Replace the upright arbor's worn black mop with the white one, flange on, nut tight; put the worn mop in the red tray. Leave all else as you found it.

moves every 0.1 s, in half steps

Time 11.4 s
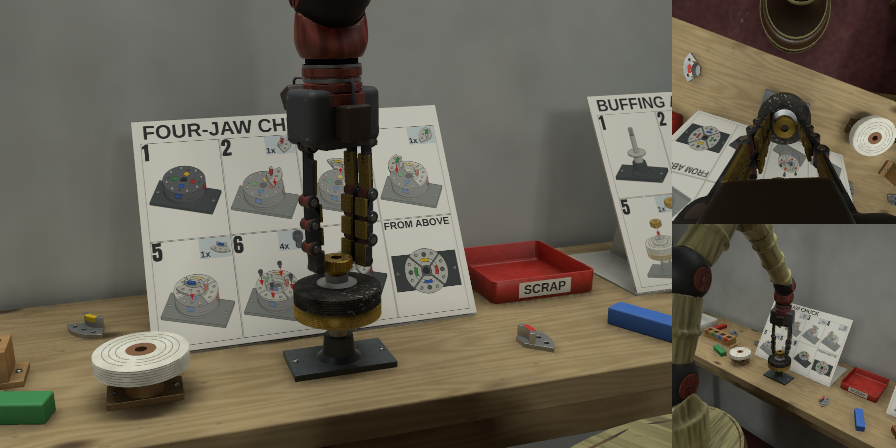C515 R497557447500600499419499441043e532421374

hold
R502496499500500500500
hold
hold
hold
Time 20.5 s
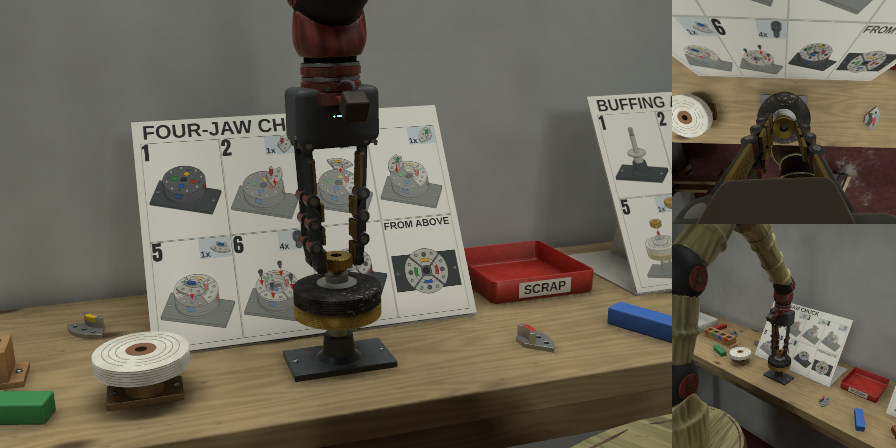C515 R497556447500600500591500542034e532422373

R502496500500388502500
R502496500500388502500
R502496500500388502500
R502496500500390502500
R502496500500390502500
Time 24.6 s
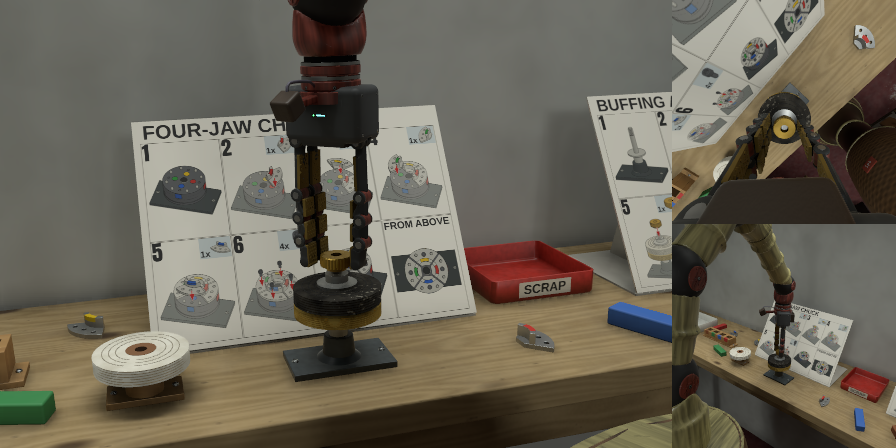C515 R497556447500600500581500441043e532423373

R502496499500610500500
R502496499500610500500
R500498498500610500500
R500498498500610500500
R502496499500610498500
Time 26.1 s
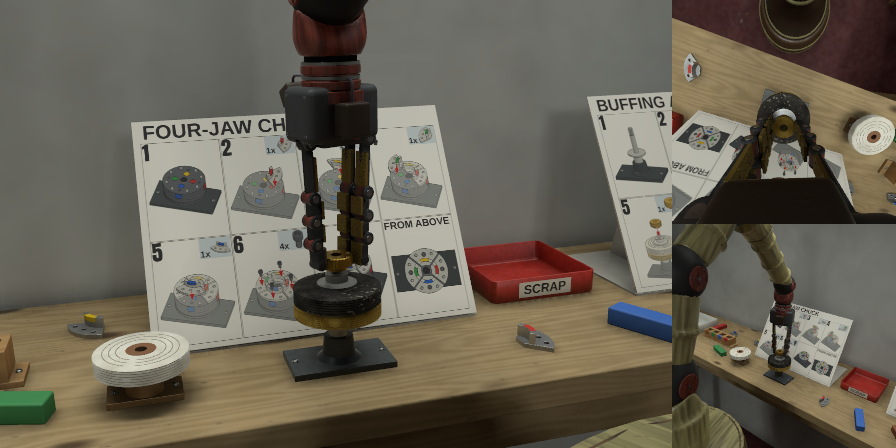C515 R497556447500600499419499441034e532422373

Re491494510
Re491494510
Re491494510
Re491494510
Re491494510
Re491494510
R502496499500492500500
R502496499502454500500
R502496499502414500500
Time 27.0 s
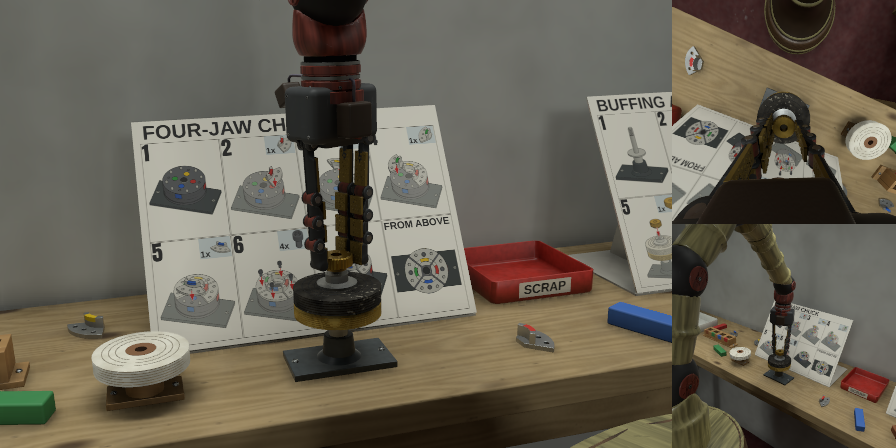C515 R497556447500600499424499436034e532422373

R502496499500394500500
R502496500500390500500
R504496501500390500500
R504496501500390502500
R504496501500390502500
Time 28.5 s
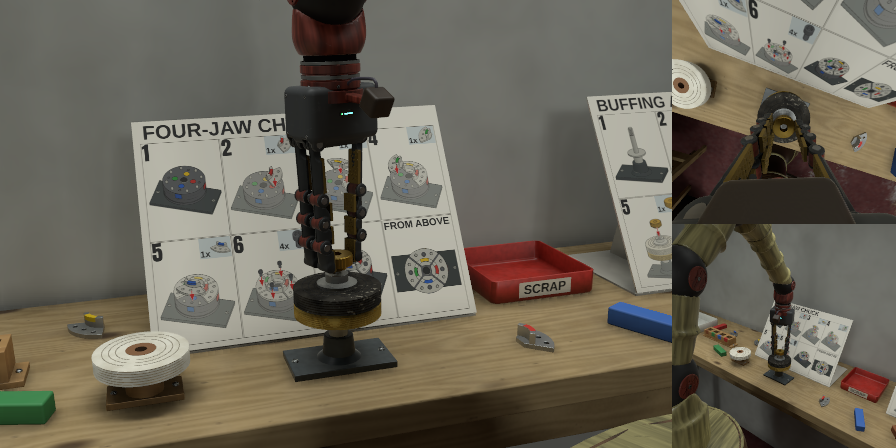C515 R497556447500600500573500568034e532422372

R502496500500390502500
R502496500500390502500
R502496500500390502500
R502496500500390502500
R502496499500390502500
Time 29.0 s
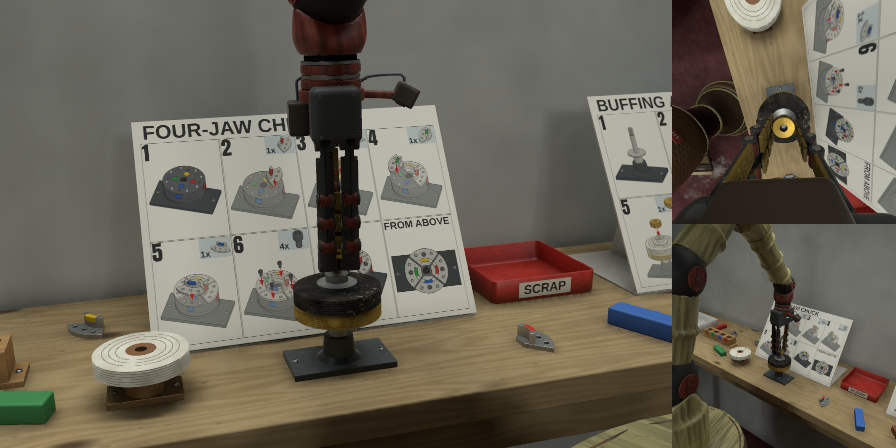C515 R497556447500600500478500597034e532422372

R502496499500390500500
R502496499500390500500
R502496499500390500500
R502496499500390500500
R502496499500390500500
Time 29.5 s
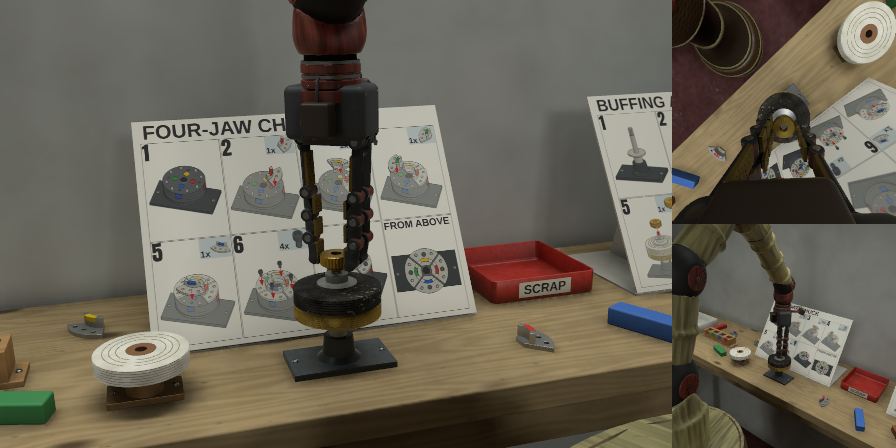C515 R497556447500600500408500539034e532422372

R502496499500398500510
R502496499500432500509
R502496499500472500500
R504496501500492500500
hold
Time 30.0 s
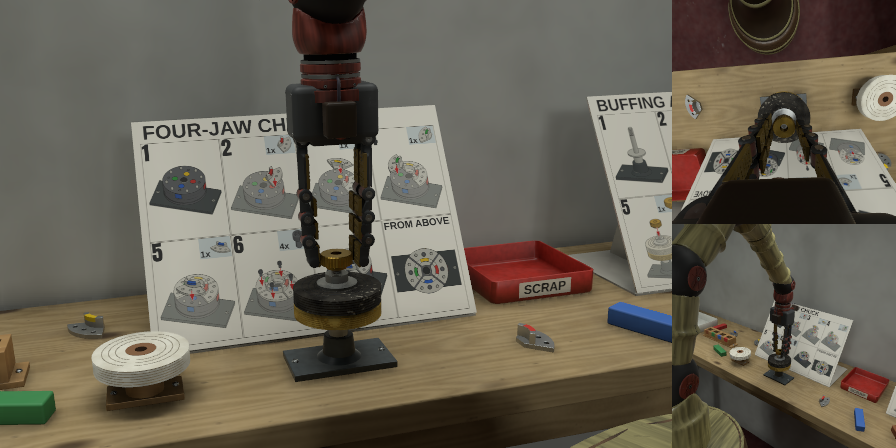C515 R497556447500600500402500478039e532422372

R502498499
hold
hold
hold
R500496498500548500500
R500496498500594500500
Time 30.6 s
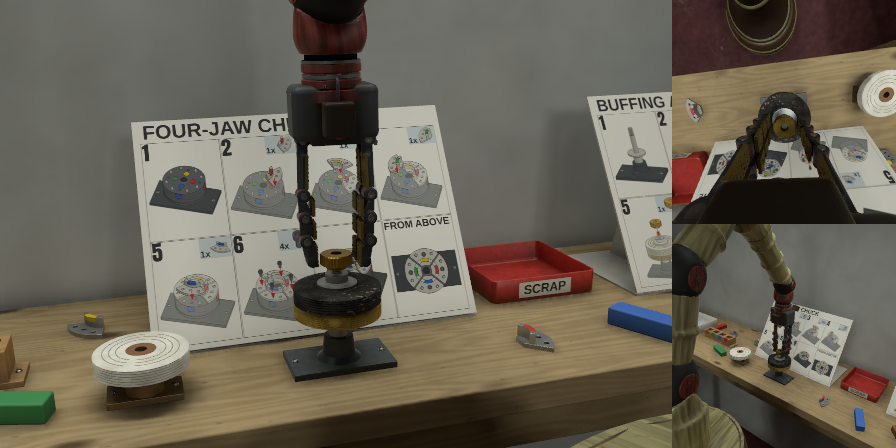C515 R497556447500600500400500492043e532422372

R502498499500608500500
R502498499500610500500
R502496499500610500500
R502496499500610500500
R502498499500610500500
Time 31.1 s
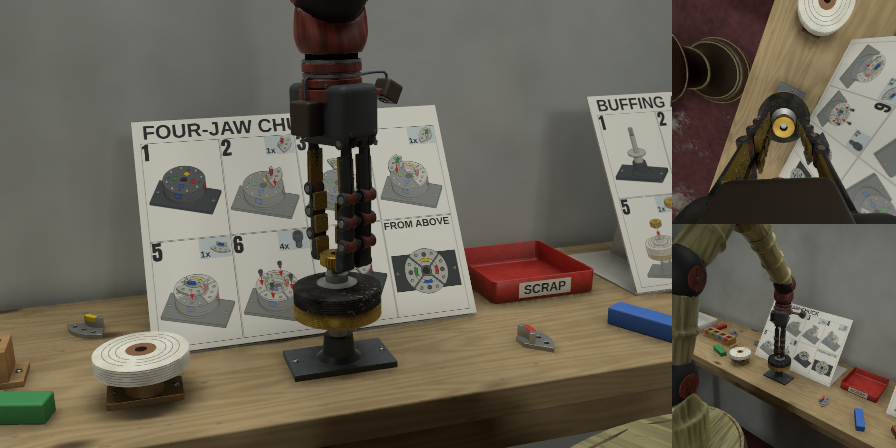C515 R497556447500600500442500582043e532422372

R500498498500610498500
R500496498500610498500
R500496498500610500500
R502496499500610500500
R502498499500610500500
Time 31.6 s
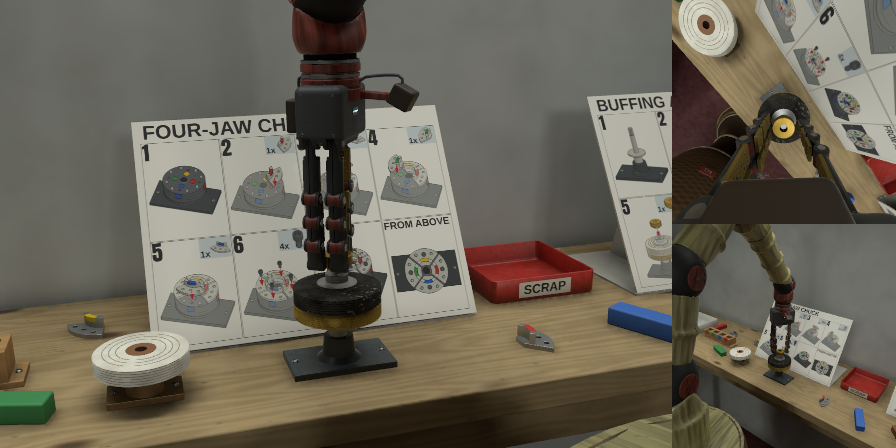C515 R497556447500600500542500591043e532422372

R502498499500610500500
R502498499500610500500
R502496499500610500500
R502496499500610500500
R502496499500610500500
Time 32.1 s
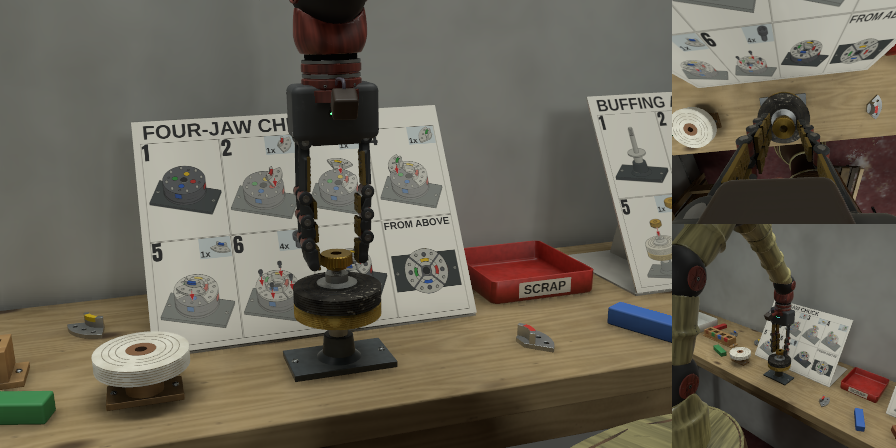C515 R497556447500600500600500509043e532423372

R500498498500610500500
R500498498500610500500
R502496499500610500500
R502496499500610500500
R503496497500610500500
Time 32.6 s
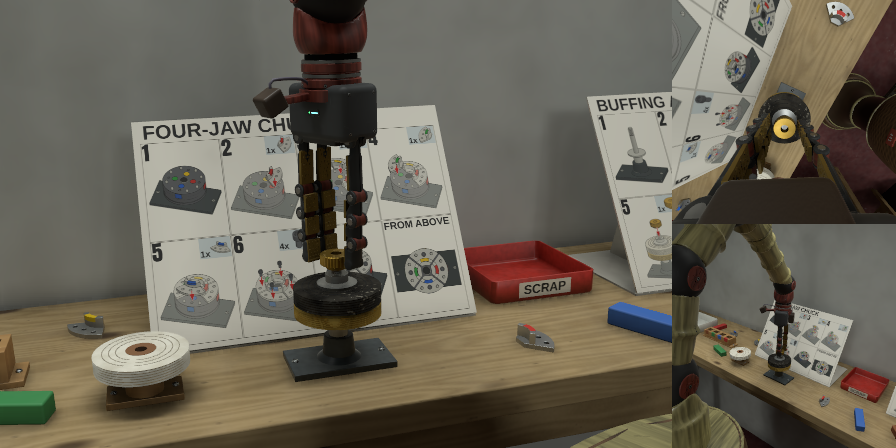C515 R497556448500600500558500419043e532423372

R501498496500610500500
R500498498500610500500
R502498499500608500500
R502496499500608498500
R502496499500610498500
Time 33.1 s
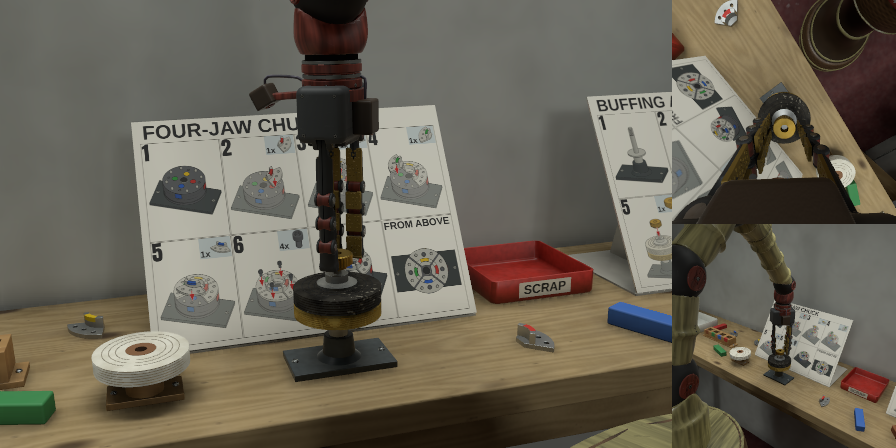C515 R497556447500600500459500409043e532423372

R500496498500604500481
R500498498500568500500
R502498499500528500500
hold
R502496499
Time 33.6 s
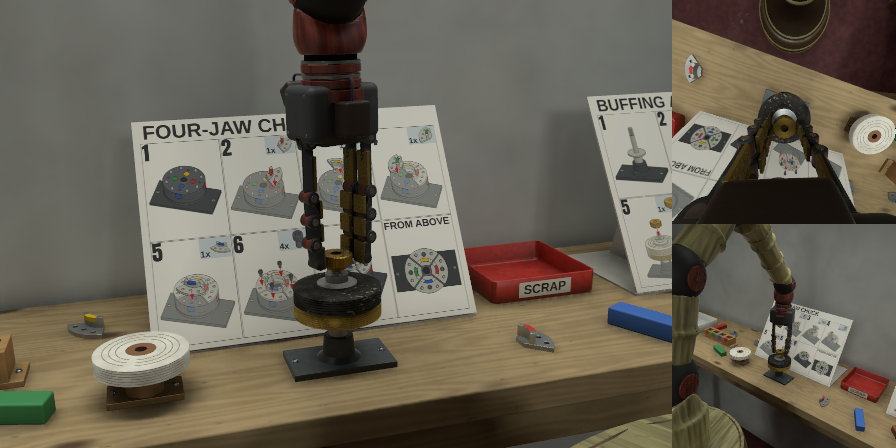C515 R497556447500600500419500442037e532423372

hold
hold
hold
hold
R502496500502456500500
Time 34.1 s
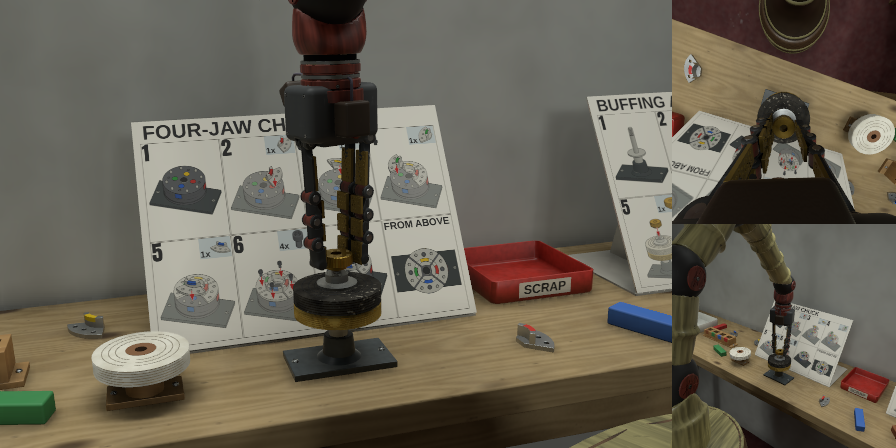C515 R497556447500600500419500441034e532423372

R502496500502412500500
R502496500500396500500
R502496500500394500500
R502496500500394502500
R502494500500394502500
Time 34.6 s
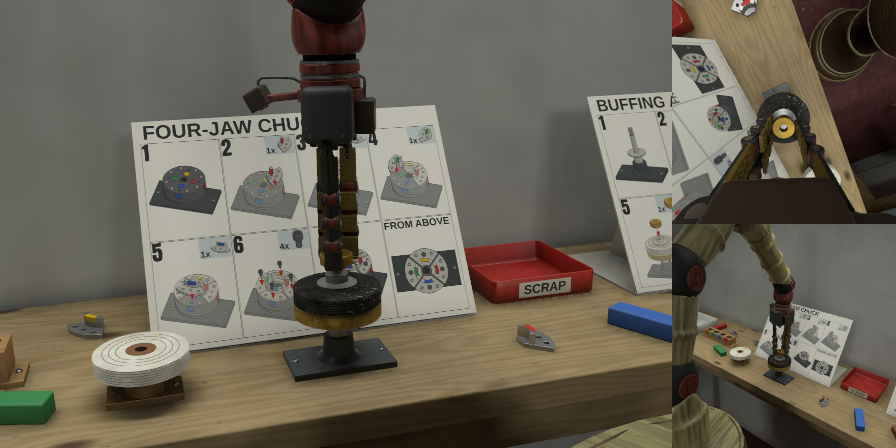C515 R497556447500600500497500400034e532423372

R502494500500394502500
R502494500500396502500
R502494500500396502500
R502494500500394500500
R502494500500394500500
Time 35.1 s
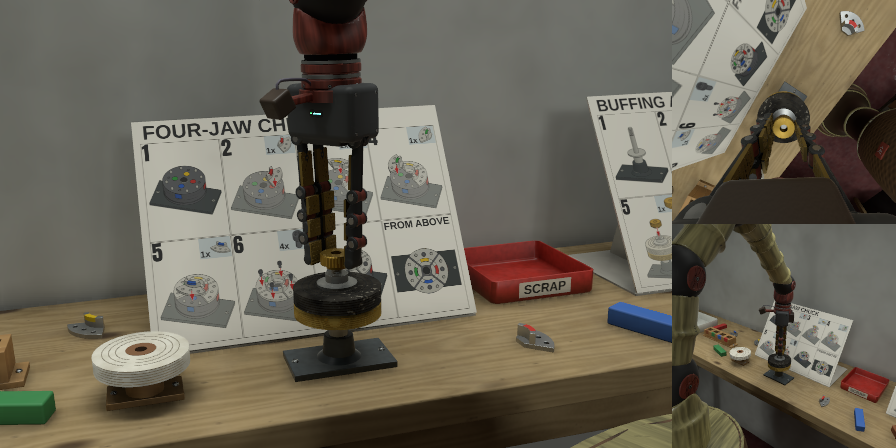C515 R497556447500600500583500444034e532423372

R502494500500396502500
R502494500500396500500
R502494500500394500500
R502494500500394502500
R502494500500396502500
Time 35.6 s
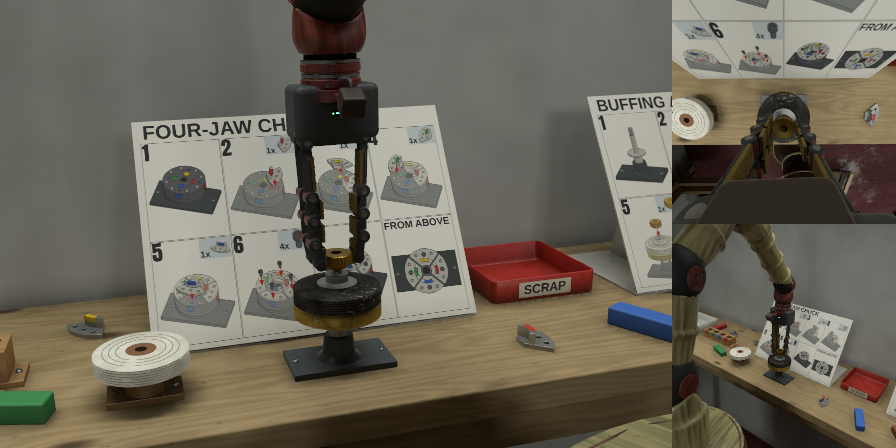C515 R497556447500600500592500539034e532423372

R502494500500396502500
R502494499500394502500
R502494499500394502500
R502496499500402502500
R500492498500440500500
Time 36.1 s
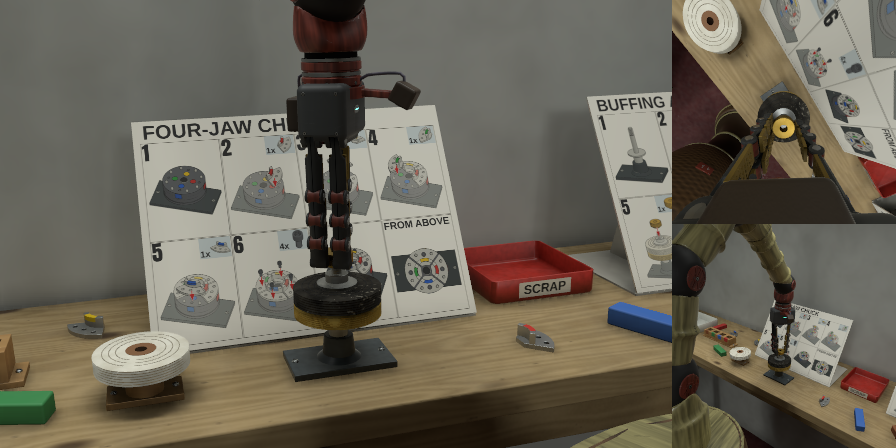C515 R497555447500600500520500598034e533423372

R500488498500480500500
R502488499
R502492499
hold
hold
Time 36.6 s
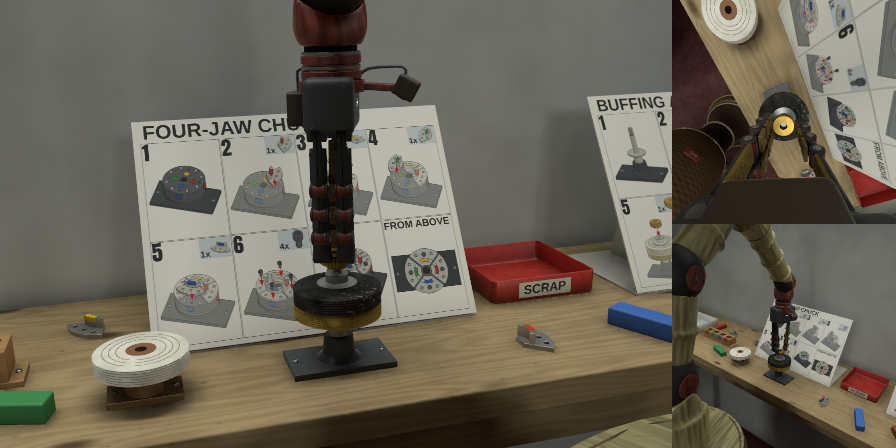C515 R497554447500600500511500599035e533422371

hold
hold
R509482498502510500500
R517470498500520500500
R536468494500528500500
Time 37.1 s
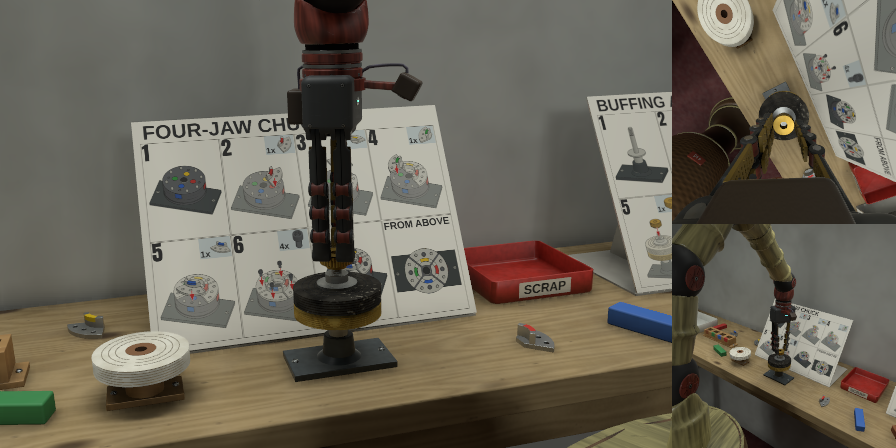C515 R498553447499600500518500598033e534421370

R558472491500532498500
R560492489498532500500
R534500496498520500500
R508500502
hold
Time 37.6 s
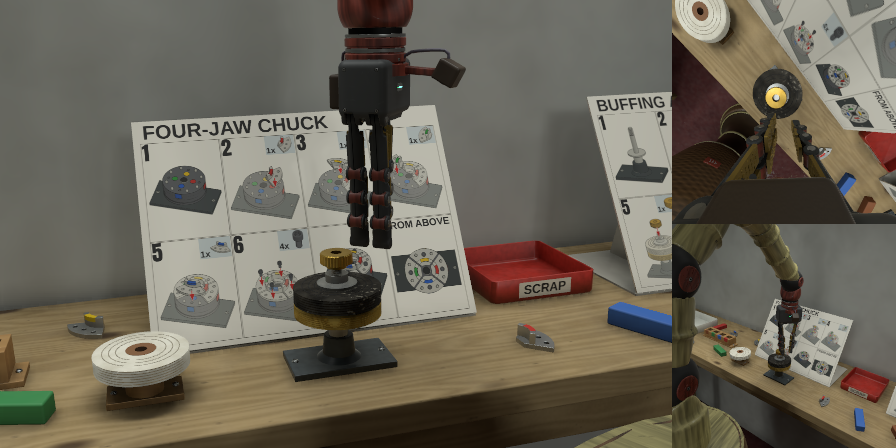C515 R508550446499600500538501592024e539419367

hold
hold
R484494498500500500530
R465496502
R458496504
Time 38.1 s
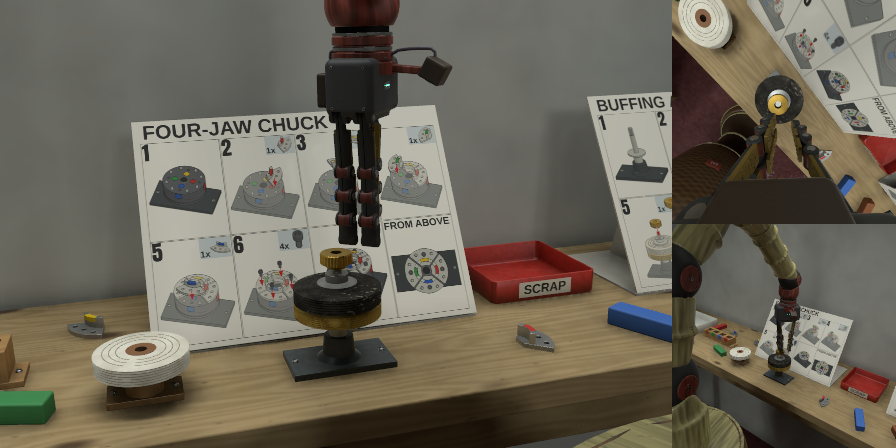C515 R504549446500600500538500592024e537419368

R463496501
R475494500
R488496499
R496496499
R498496500
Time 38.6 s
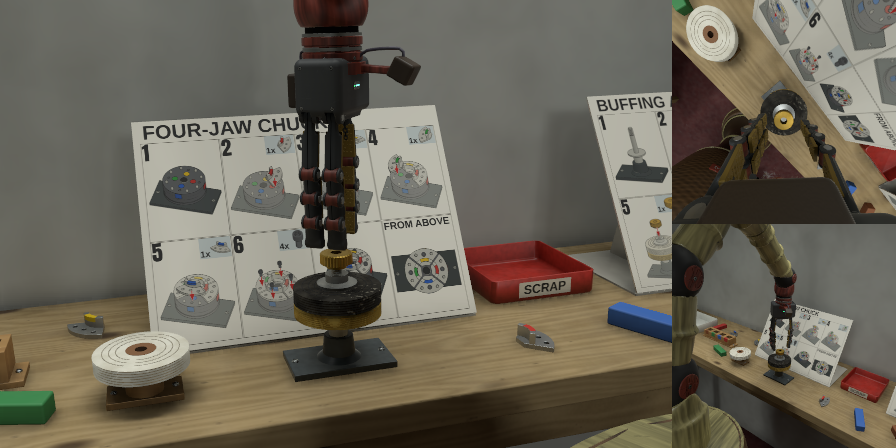C515 R498549447500600500538500593054e534420369

hold
hold
hold
R500514498500500500492
R498530500
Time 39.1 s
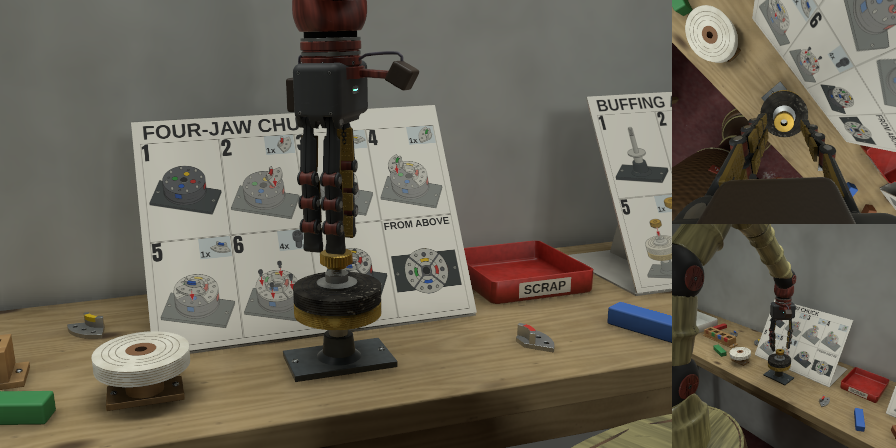C515 R497550447500600499538501592054e533421370

R498530500
R500518498
R501508496502500500475
R502502499
R502498499
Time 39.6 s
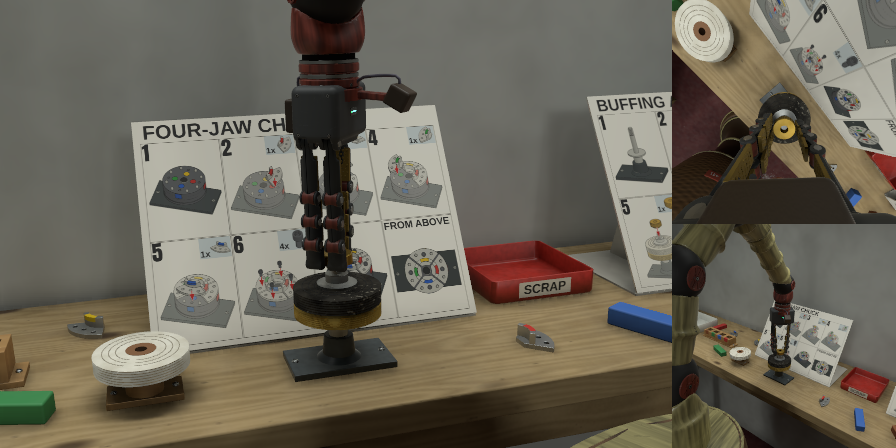C515 R497556447500600500538500592036e532423372

hold
hold
R505478497500508500500
R509462496500518500500
R528454494500524500500
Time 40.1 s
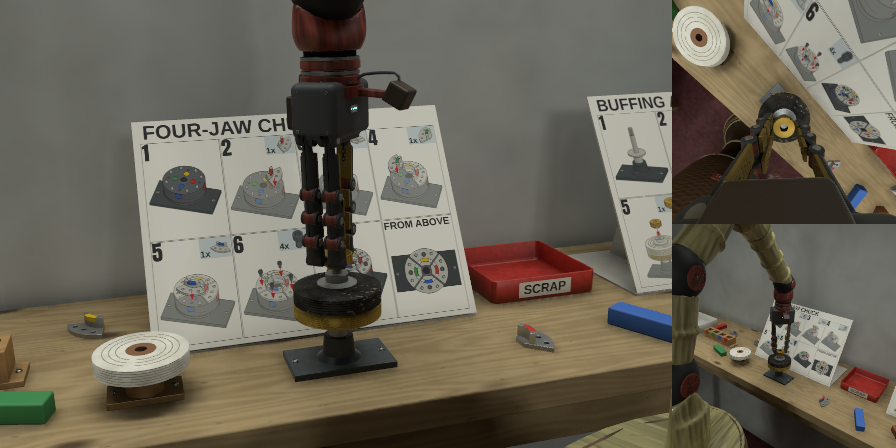C515 R497555447499600500546500589034e533422371

R553454492500526500500
R585460487499532498500
R604478488501536496500
R586504492501536496500
R541510499
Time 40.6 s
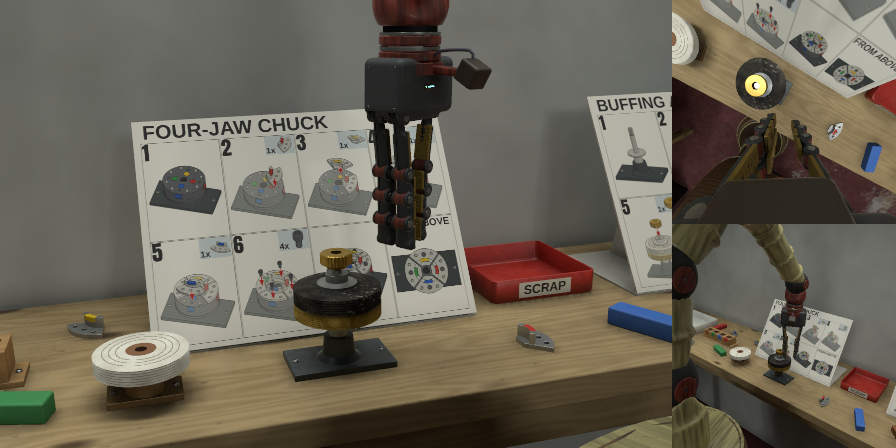C515 R517549444498600500568501573024e542417365

R508506502499506496500
R496500499
hold
hold
hold
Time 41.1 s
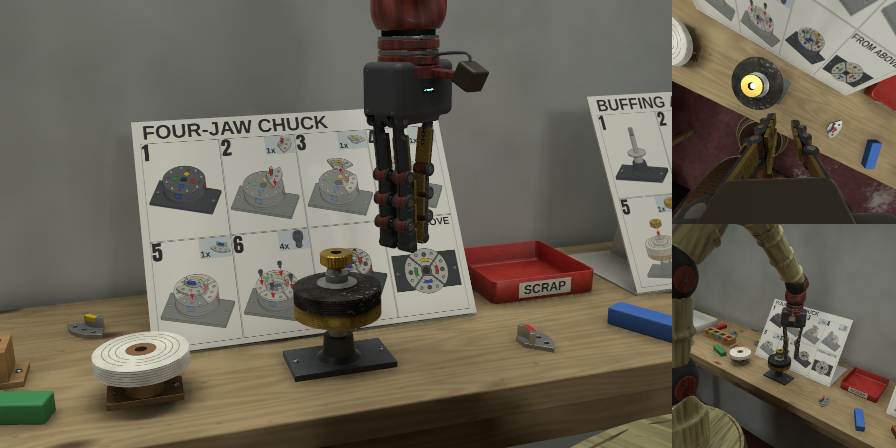C515 R518550444500600500570500571024e542417365

hold
hold
R492496500500516500530
R484494500500532500500
R482496500500538500500
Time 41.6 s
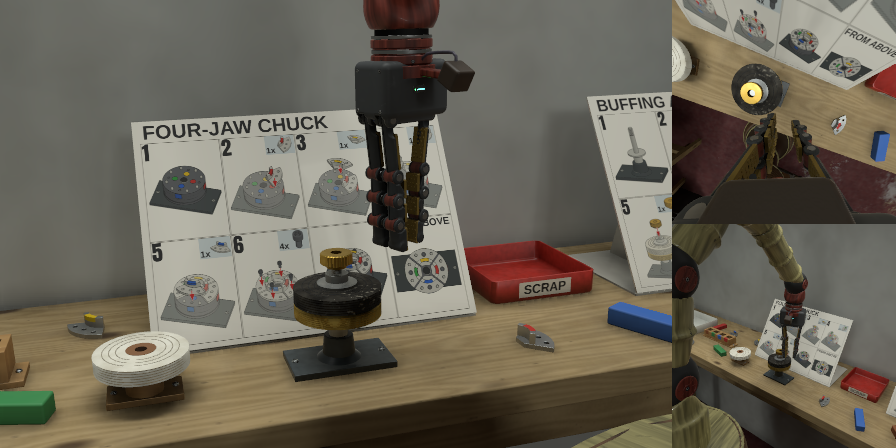C515 R515550445500600500580500560024e542418366

R481496502500538500500
R479496501500538500500
R479494501502538500500
R481496502502538500500
R481494502500538500500
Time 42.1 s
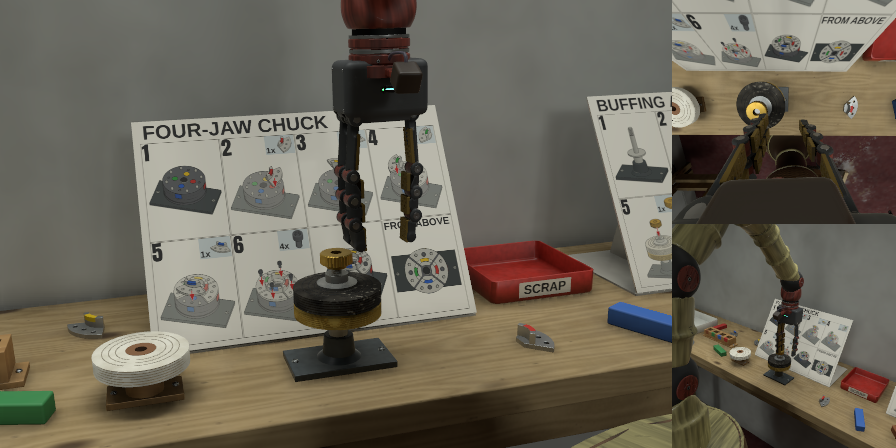C515 R509550446500600500596500527053e539418367

R482496500500538500500
R481494502500538500500
R481496502500538500500
R481496502500538500500
R482496500500538500500
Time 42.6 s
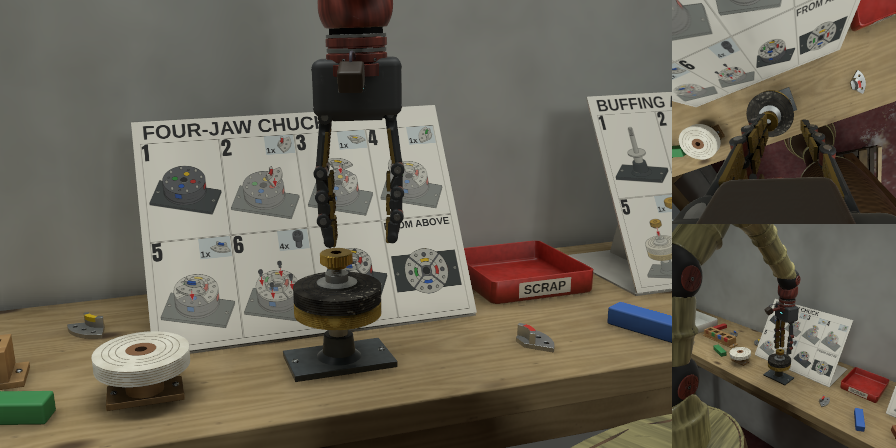C515 R504549446500600500600500494054e537419368

R482494500500538500500
R482496500502538500500
R481496502502536500500
R483496502500534502500
R485496501500530502500
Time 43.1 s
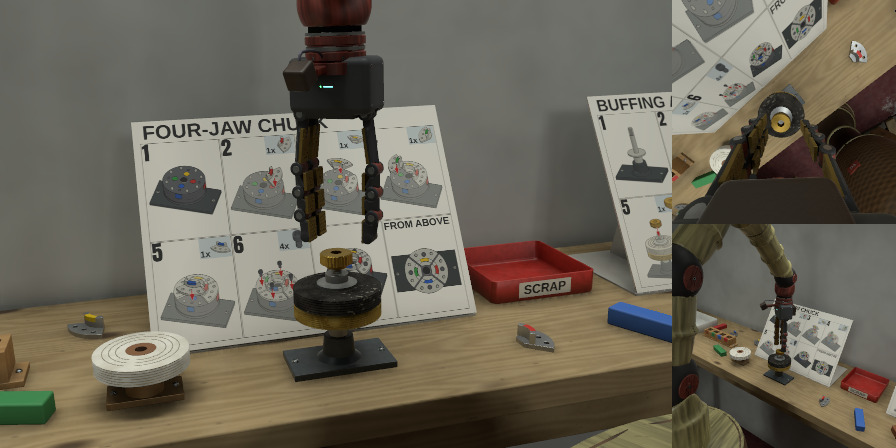C515 R498549447500600500590500457054e534420369

R492496500500522500500
R496496499500512500500
hold
hold
hold
R502514500500500500492
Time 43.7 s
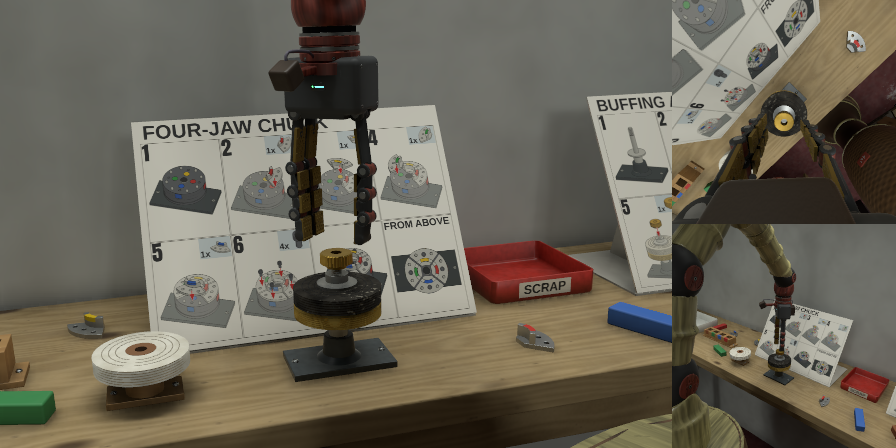C515 R497549447500600500587500450054e534420369

R502532500
R500532498
R500520498
R503508497
R503502497502500500476
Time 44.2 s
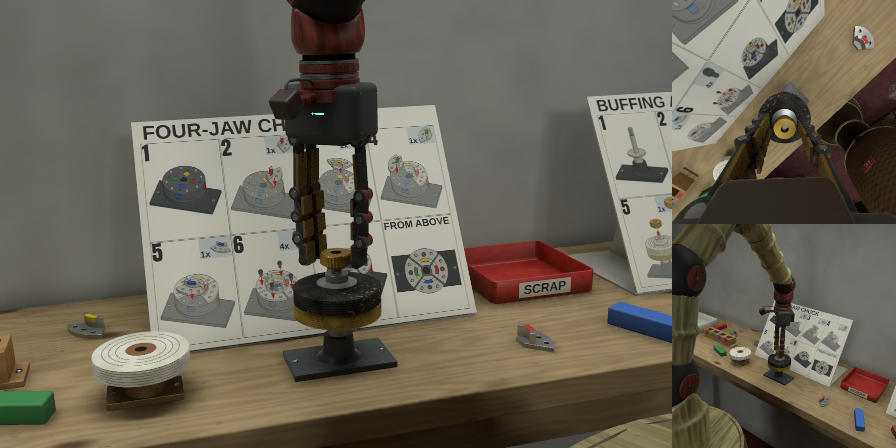C515 R497556447500600500587499450046e532423372

R502498499
hold
hold
hold
R500498500500460500500
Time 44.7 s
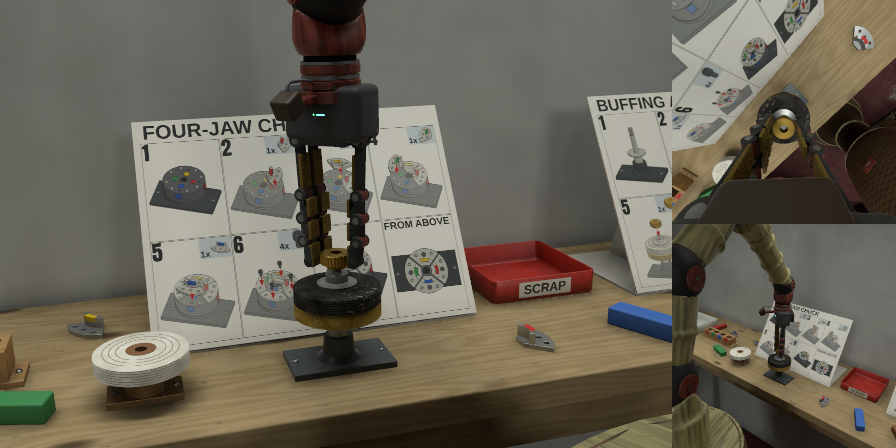C515 R497556447500600500587500450034e532423372

R500498500500418502500
R500496500500400502500
R501496496500396500500
R500494498500398500500
R502494499500398500500
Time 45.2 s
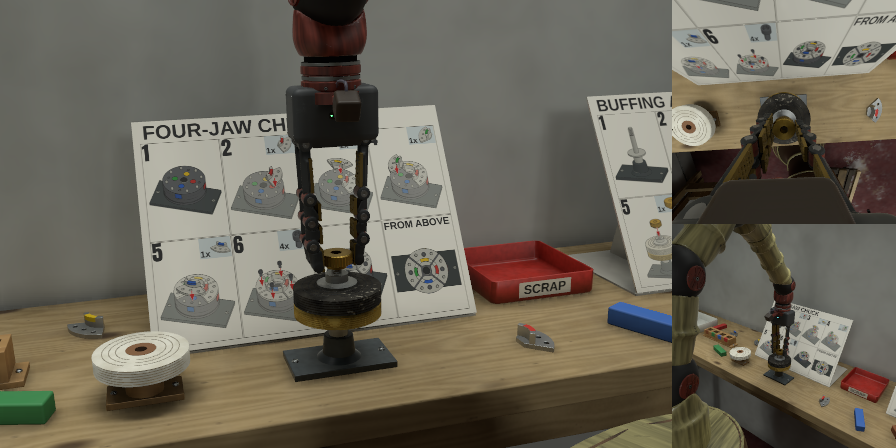C515 R497556447500600500595500532035e532423372

R502494499500396500500
R500494500500398500500
R502494499500398500500
R502494499500398500500
R502494500500400500500
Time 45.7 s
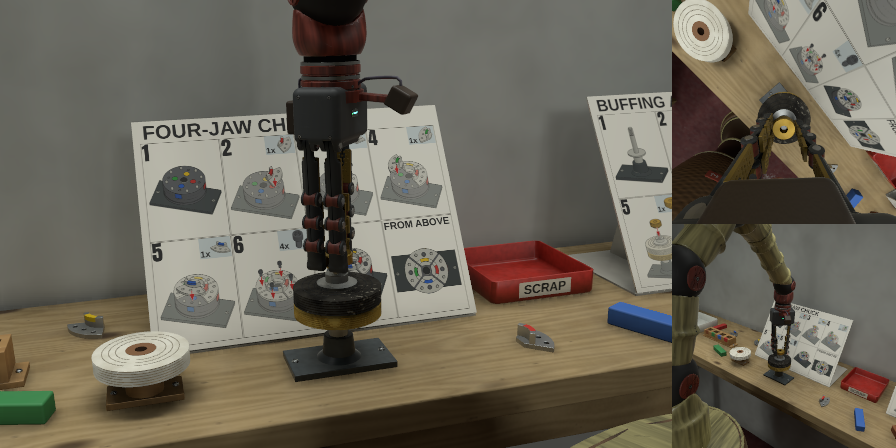C515 R497556447500600500539500592034e532423372

R502494500500398500500
R502494500500398502500
R502494500502398500500
R502494500502398500500
R500492500500404500500
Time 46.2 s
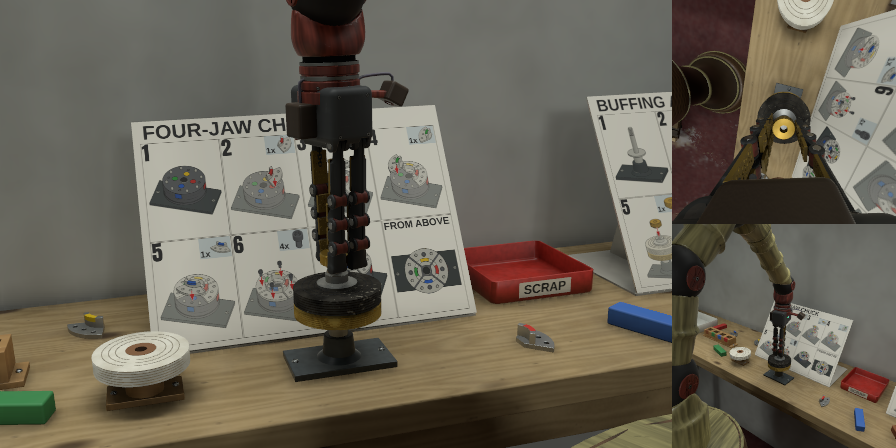C515 R497556447500600500441501581034e532423372

R502490500502440500500
R503486503502476500500
R502482500
hold
hold
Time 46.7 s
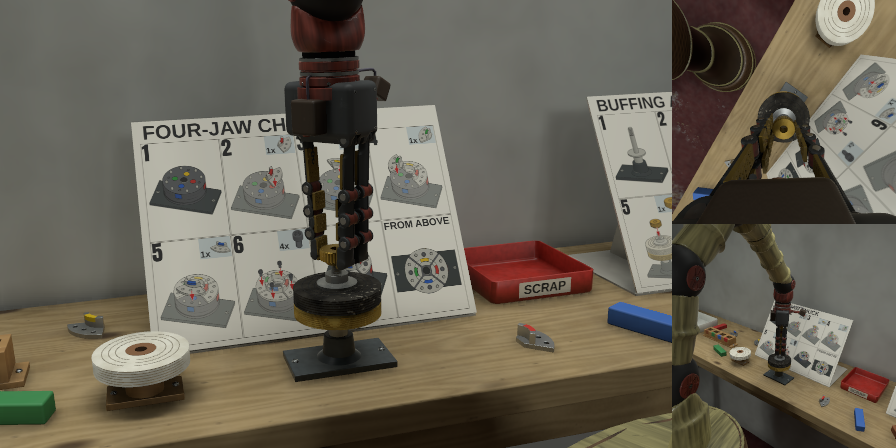C515 R497555447500600500421500562034e533422371

hold
R502498500
hold
R502492499
R505478497
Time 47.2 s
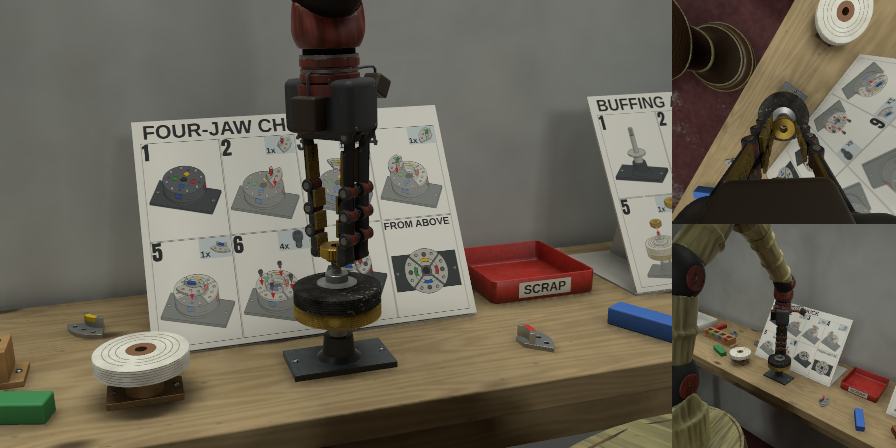C515 R497554448500600500422500562034e533422371

R509462496500502500500
R517466496500512500500
R528482494500524500500
R534494494500532500500
R534496496500536500500
